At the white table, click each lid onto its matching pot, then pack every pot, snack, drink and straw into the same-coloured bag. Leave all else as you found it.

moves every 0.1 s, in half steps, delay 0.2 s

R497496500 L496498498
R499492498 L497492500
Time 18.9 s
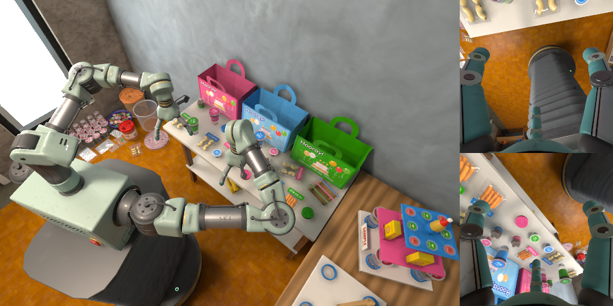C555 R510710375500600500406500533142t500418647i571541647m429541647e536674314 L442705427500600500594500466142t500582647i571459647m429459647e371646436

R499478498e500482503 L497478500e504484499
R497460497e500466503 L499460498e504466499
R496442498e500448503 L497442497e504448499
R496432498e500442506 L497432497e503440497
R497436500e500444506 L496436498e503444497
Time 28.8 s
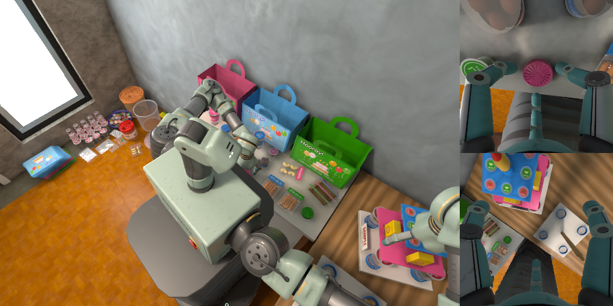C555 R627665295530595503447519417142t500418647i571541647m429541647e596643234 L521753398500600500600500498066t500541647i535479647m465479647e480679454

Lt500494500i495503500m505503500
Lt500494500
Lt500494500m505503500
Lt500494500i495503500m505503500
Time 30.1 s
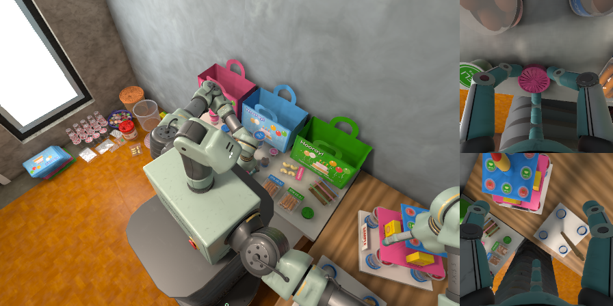C555 R627665295530595503447519417142t500418647i571541647m429541647e596643234 L520756398500600500600500498044t500526645i528484646m472484646e480681453

hold
L498474504
L498446510502500499500
L500412527506500498500
L500396545509500495500
L500390564512500492500
L500396572513500491500
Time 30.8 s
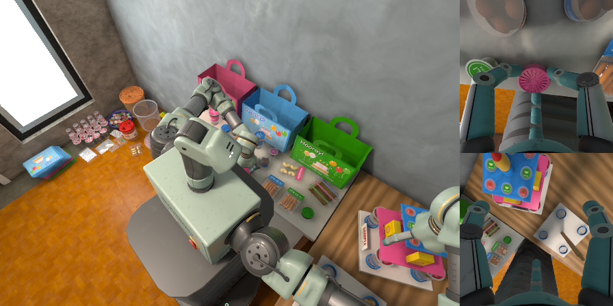C555 R627665295530595503447519417142t500418647i571541647m429541647e596643234 L521749400501600501600499498044t500526645i528484646m472484646e479676454

L501408571515500492500
L501424565513500494500t500477489i467518482m534518481
L502440554512500495500
L500454543507500496500
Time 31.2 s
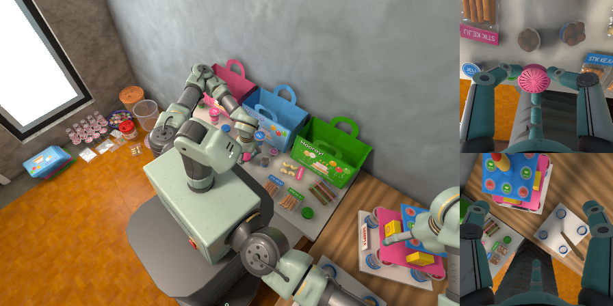C555 R627665295530595503447519417142t500418647i571541647m429541647e596643234 L521732411505600508600495498044t500526645i528484646m472484646e472662458

L498470525
L498484513503500497500
hold
hold
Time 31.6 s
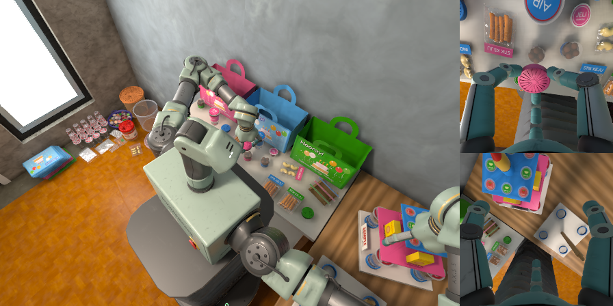C555 R627665295530595503447519417142t500418647i571541647m429541647e596643234 L522724419508599513600492497044t500526645i528484646m472484646e467655459

hold
L500520500498500501500
L503542500
L504562499i466517482
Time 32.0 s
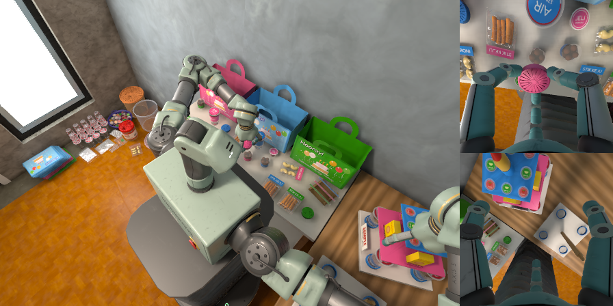C555 R627665295530595503447519417142t500418647i571541647m429541647e596643234 L522723419509599513600492497044t500526645i528484646m472484646e467655459

L504568499
L502562499498500501500
L497554500500500500500
L497546500512500492500
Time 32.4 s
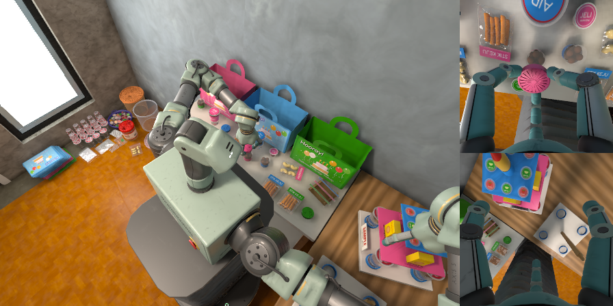C555 R627665295530595503447519417142t500418647i571541647m429541647e596643234 L523732419508599513600492497044t500526645i528483646m472484646e469660459

L497540500524500485500
L499532498525502483500
L500522500521500487500m535517481
L501512504512500492500
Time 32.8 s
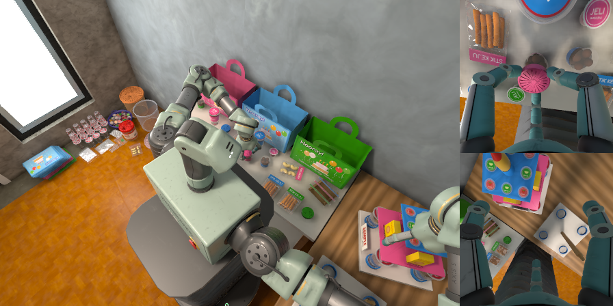C555 R627665295530595503447519417142t500418647i571541647m429541647e596643234 L523740419510598518599490497044t500526645i527483646m472484646e470666458

L502504509
L503500513
L503498513
L505498512498500501500
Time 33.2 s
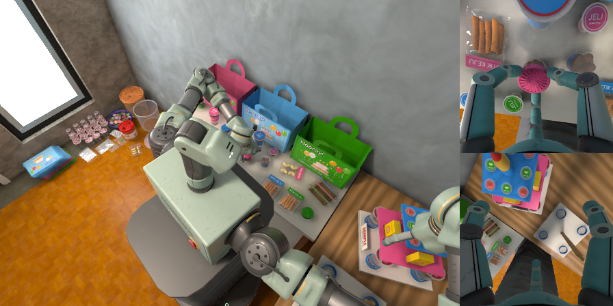C555 R627665295530595503447519417142t500418647i571541647m429541647e596643234 L524743420516595526599484495044t500526645i528483646m472483646e473668458

L504498510494500502500e496490501
L504500510488500508500e488490505
L504502510479500513500
L504504510472500517500
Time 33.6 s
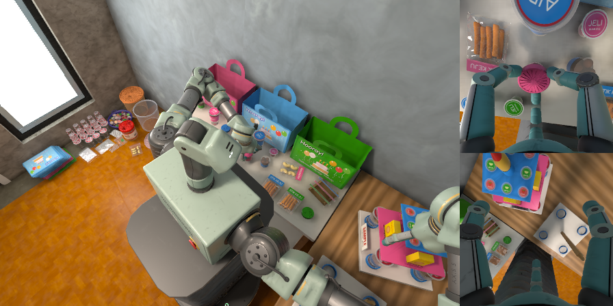C555 R627665295530595503447519417142t500418647i571541647m429541647e596643234 L525744422516595526599485496044t500526645i528483646m472483646e472667458

L504504510469500516500
L502504509469500516500
L502506506472500514500
L500508503480500510500
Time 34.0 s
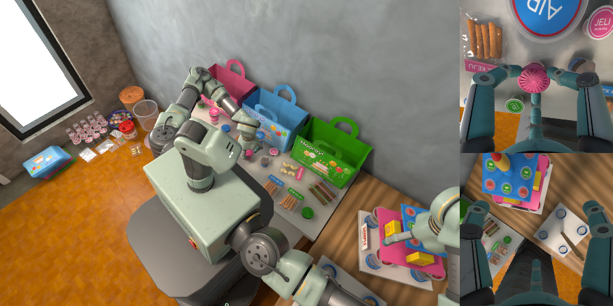C555 R627665295530595503447519417142t500418647i571541647m429541647e596643234 L526745423507599513600493497044t500526645i528483646m472483646e469667458

L498510501
L498514501t500478490i466517482m535516481
L497516500
L497520500
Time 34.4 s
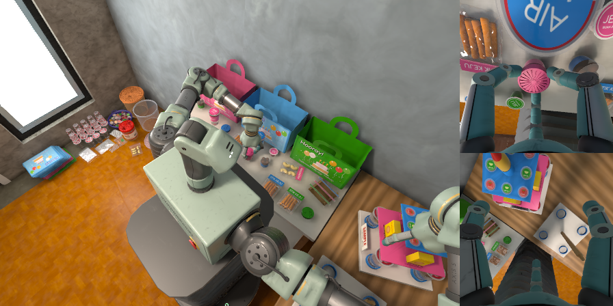C555 R627665295530595503447519417142t500418647i571541647m429541647e596644234 L526746424500600500600500498044t500526645i528483646m472483646e468668459

L497526500
hold
Lt500477489i468520483m532520483
L496522501
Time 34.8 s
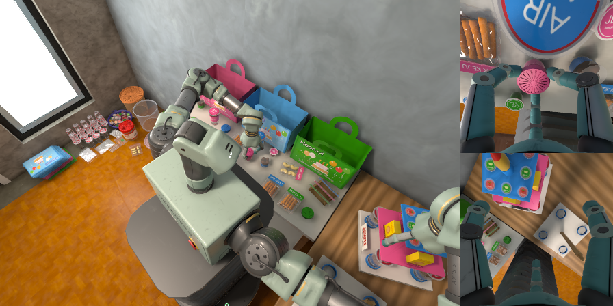C555 R627665295530595503447519417142t500418647i571541647m429541647e596643234 L527747424500600500600500498044t500525645i528483646m473482646e468669458

hold
hold
hold
L496508501t500488495i482510493m517511493
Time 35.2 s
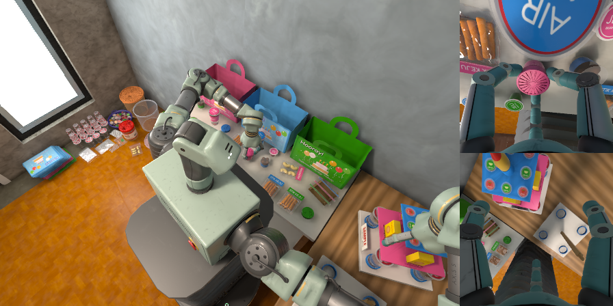C555 R627665295530595503447519417142t500418647i571541647m429541647e596643234 L527748424500600499600500498044t500525645i529485646m473483645e468669458

L496498501t500501500i499500500m501500500
L496496501t500501500i501499500m499499500
Lt500502500i502499500m499499500
Lt500503500i502499500m498499500
L496494498t500510500i506496500m495497500
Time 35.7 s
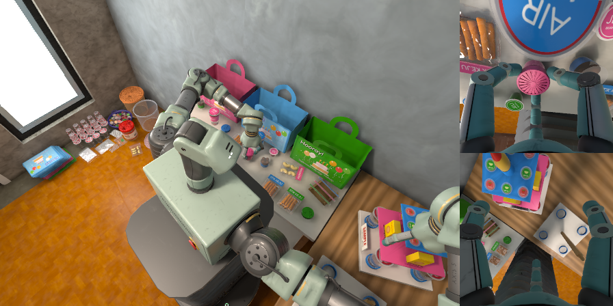C555 R627665295530595503447519417142t500418647i571541647m429541647e596643234 L527747424500600499600500497048t500527645i530484646m471482646e468669458

L499466493502498499500t500511501m494497500
L511438482502492499500i502498500m497499500
L538428453500474500500t500504501
L566440421500456500500m500501501
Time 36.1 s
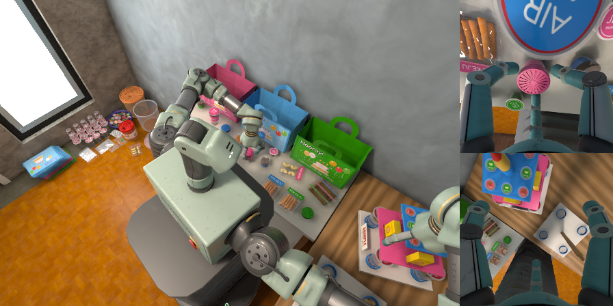C555 R627665295530595503447519417142t500418647i571541647m429541647e596644234 L526746424500600500600500498061t500536645i535481646m466479646e468668459

L586464392500442500500
L597482380500434500500t500502500i501499500m499500500
L600496377500432500500i501499501
L599502376500432500500
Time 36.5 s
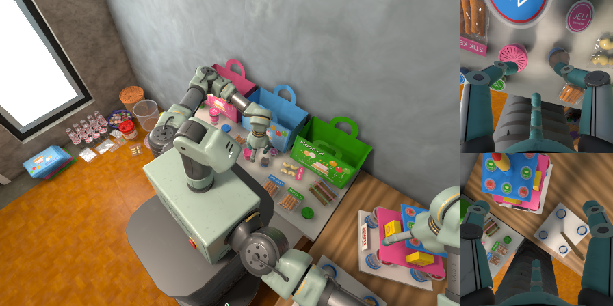C555 R627665295530595503447519417142t500418647i571541647m429541647e596643234 L535737413501600500598499518064t500539646i535480646m465480647e480666456

L599506376500432500500
L599508376499432498500
L600508375499432498500
L599508376499432498500
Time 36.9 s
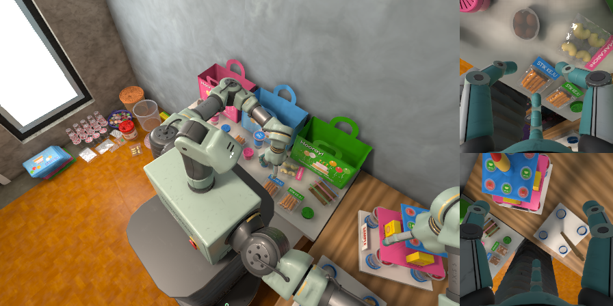C555 R627665295530595503447519417142t500418647i571541647m429541647e596643234 L552737392500600500584500554066t500541646i536479647m465479646e504672443

L600508377502432499500
L597508380502434499500
L588508391502438499500
L577506403499446498500
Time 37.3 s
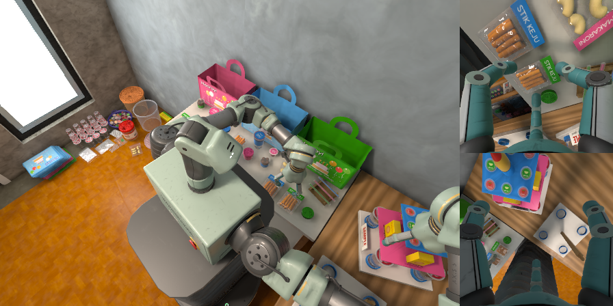C555 R627665295530595503447519417142t500418647i571541647m429541647e596643234 L569738372500600500558500582066t500541646i536479647m464479646e522677424

L560504423499456498500
L544504440499468498500
L526500463500480497500
hold
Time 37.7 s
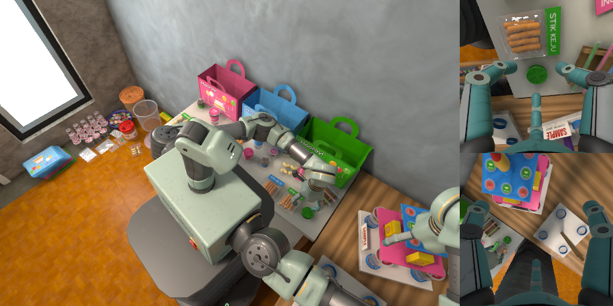C555 R627665295530595503447519417142t500418647i571541647m429541647e596643234 L583740353499600500526500597067t500541646i536479647m464479646e534680402

hold
hold
hold
L498524501
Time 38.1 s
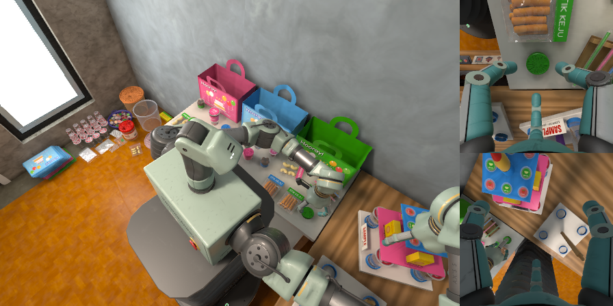C555 R627665295530595503447519417142t500418647i571541647m429541647e596643234 L586740350500600500520500598067t500541646i536479647m464479646e535681399

L501550502
L500568503
L500568503
L497556500
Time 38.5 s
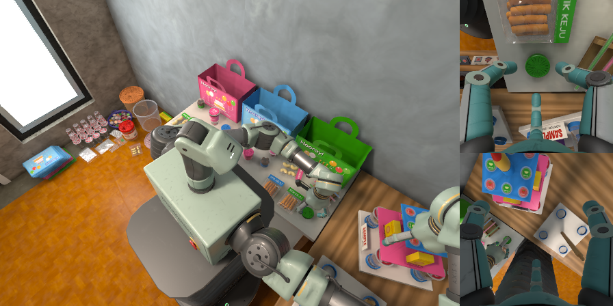C555 R627665295530595503447519417142t500418647i571541647m429541647e596643234 L586745350500600500520500598067t500541646i536479647m464479646e535683398

L497542500t500497500i496502499m503502500
L497526500t500496500i495503499m504502500
Lt500496501i495503500
Lt500496500i496502500m504502500
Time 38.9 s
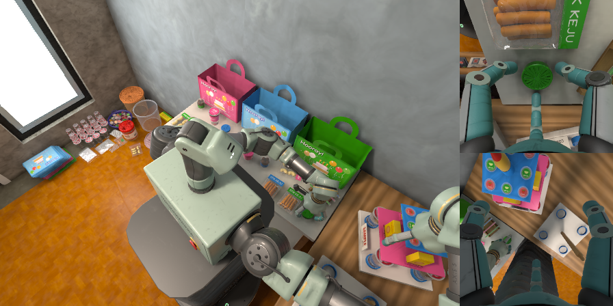C555 R627665295530595503447519417142t500418647i571541647m429541647e596643234 L586755350500600500520500598063t500540646i534480647m466480646e533689396

Lt500495500i496502500
Lt500495500m504502500
Lt500495500i496502500m504502500
Lt500495500
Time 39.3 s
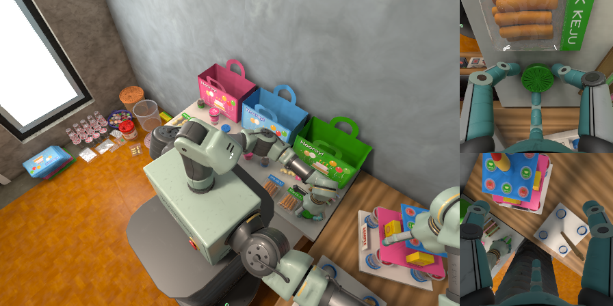C555 R627665295530595503447519417142t500418647i571541647m429541647e596643234 L586756350500600500520500598053t500533647i531482646m470482646e533690396

Lt500499500i496502500m499500500
Lt500501500i496502500
hold
Li496502500
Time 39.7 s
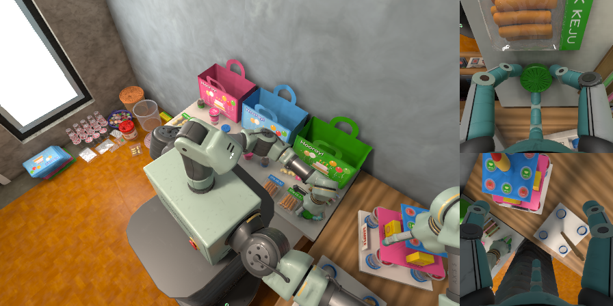C555 R627665295530595503447519417142t500418647i571541647m429541647e596643234 L586756350500600500520500598050t500532647i528484646m470482646e533690396

Lt500495499i495503499m505503499
Lt500484495i483510493m518511494
Lt500474489i472516484m530517485
Lt500473487i469518481m532519482
Lt500474488i470518483
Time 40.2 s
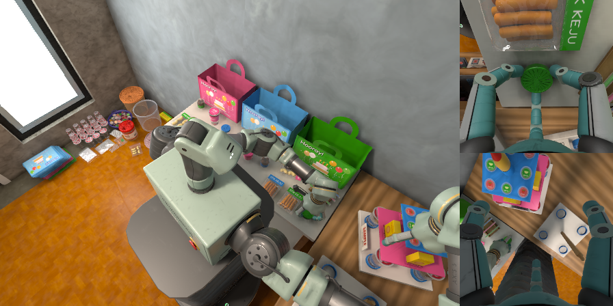C555 R627665295530595503447519417142t500418647i571541647m429541647e596643234 L586756350500600500520500598046t500531646i525485646m471483646e533690396

L496494501i471518483
L489470509
L477440523500498500500
L454424554502496499500
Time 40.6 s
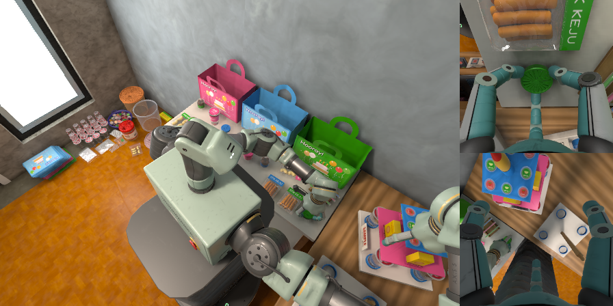C555 R627665295530595503447519417142t500418647i571541647m429541647e596643234 L586756350500600500520500598044t500529646i524486645m472483646e533690396

L427428583502494499500
R496496501 L407444609502494499500
L397458620502492499500
L393468623502492499500
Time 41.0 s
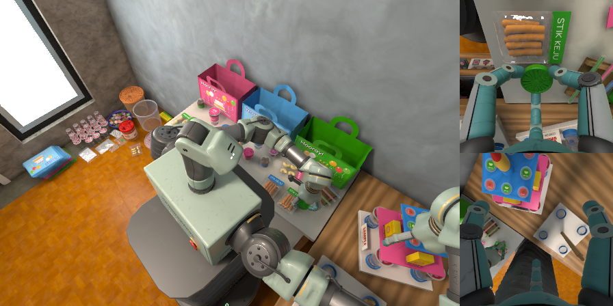C555 R627665295530595503447519417142t500418647i571541647m429541647e596643234 L579745359501600501518499598044t500529646i524486645m472483646e530685407

L393474623503492497500
L393478623503492497500
L393480623503492497500
L391480625502492499500
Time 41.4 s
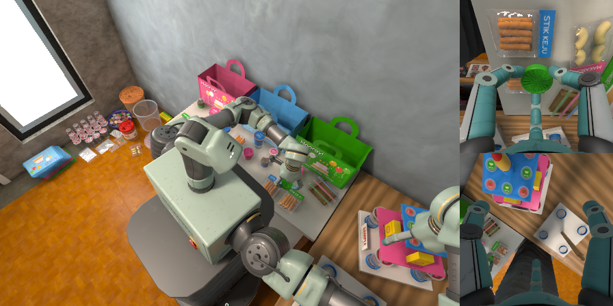C555 R627665295530595503447519417142t500418647i571541647m429541647e596643234 L562740380503600502513498599044t500529646i524486645m472483646e516681429

L391480625502492499500i471517483m531521482
L391480625502492499500
L393480623503492497500
L393482623503492497500
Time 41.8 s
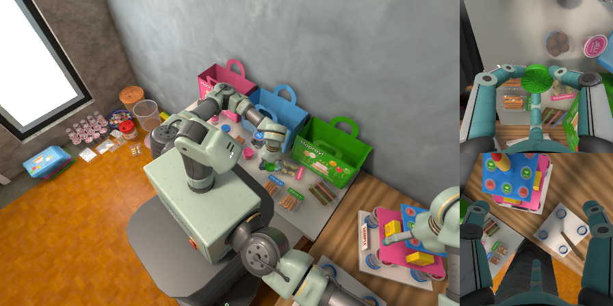C555 R627665295530595503447519417142t500418647i571541647m429541647e596643234 L545737401505600503508496600044t500529646i524485645m472483646e495678447

L393482623503492497500
L391482625502492499500
L393480626503492497500
L391480625503492497500
